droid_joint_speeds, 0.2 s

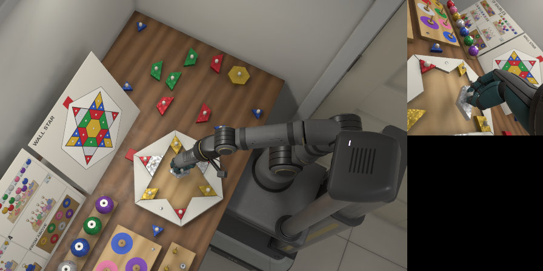R joints -21 -27 7 139 12 31 -11, 328 177 83, 1 1 -100, 85 53 1, 2, tips 12 32 104, 21 49 106, 5 44 104. Torso joints 384. Base. Camera 221 591 1461, 6 -37 -93, -90 -43 11

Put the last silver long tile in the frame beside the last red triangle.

[0.65, 0.03, 1.48, -0.19, -0.44, 0.02, 1.70, 1.00, 0.000, 0.000, 0.000, -0.003, -0.005, -0.002, 0.000, 0.000, 0.000, 0.000, 0.000, 0.000, 0.00]
